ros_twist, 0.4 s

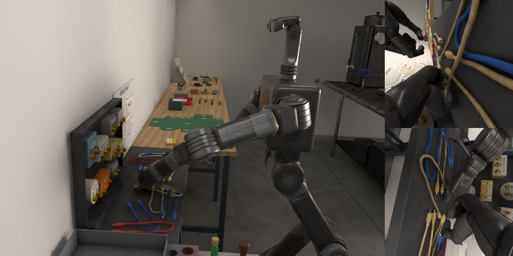R 457 -75 878, 54 -48 -69, 67 75 0, 10, tips 17 29 107, 18 64 108, 6 43 74, -10 40 66, -21 39 60. L 566 10 821, 69 -20 -69, 28 96 0, 9, tips 16 -29 106, 18 -64 107, 7 -43 74, -10 -40 66, -21 -39 60. Base. Camera 326 1339 1513, 2 -96 -29, -100 -3 4

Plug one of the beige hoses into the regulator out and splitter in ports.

right_twist: {linear: {x: 0.000, y: -0.001, z: 0.000}, angular: {x: 0.00, y: 0.00, z: 0.00}}
right_gripper: {position: 0.010}
right_thumb: {thumb_x: 0.000, thumb_y: 0.000, thumb_z: 0.000}
right_index: {index_x: 0.000, index_y: 0.000, index_z: 0.000}
right_middle: {middle_x: 0.000, middle_y: 0.000, middle_z: 0.000}
right_ring: {ring_x: 0.000, ring_y: 0.000, ring_z: 0.000}
right_little: {little_x: 0.000, little_y: 0.000, little_z: 0.000}
left_twist: {linear: {x: 0.000, y: -0.001, z: 0.000}, angular: {x: 0.00, y: 0.00, z: 0.00}}
left_gripper: {position: 0.002}
left_thumb: {thumb_x: 0.000, thumb_y: -0.007, thumb_z: -0.001}
left_index: {index_x: 0.003, index_y: 0.010, index_z: 0.001}
left_middle: {middle_x: 0.000, middle_y: 0.000, middle_z: 0.000}
left_ring: {ring_x: 0.000, ring_y: 0.000, ring_z: 0.000}
left_little: {little_x: 0.000, little_y: 0.000, little_z: 0.000}
cmd_vel: {linear: {x: 0.000, y: 0.000}, angular: {z: 0.000}}
